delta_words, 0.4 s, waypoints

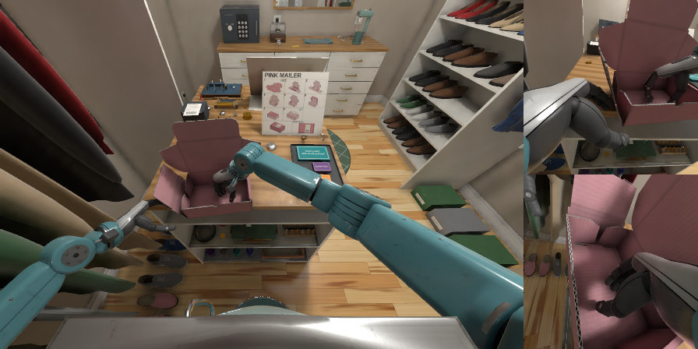R -128 531 345, -2 98 -20, -81 11 57, 33, tips 15 22 125, 21 71 125, 4 69 125. L -281 502 252, 72 66 21, 28 0 -96, 59, tips 15 -9 124, 20 -83 126, 5 -84 125. Base. Head 0 50. Camera 552, 0 76 64, 100 0 0

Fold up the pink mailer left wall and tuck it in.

R right 2 down 6 near 1 tipnear 1 open 7t500500500i500500500m499515503 L right 8 up 7 away 7 tipnear 1 cw 4 tipleft 5 open 1t500500500i501498499m500500500 B500499500 E496499
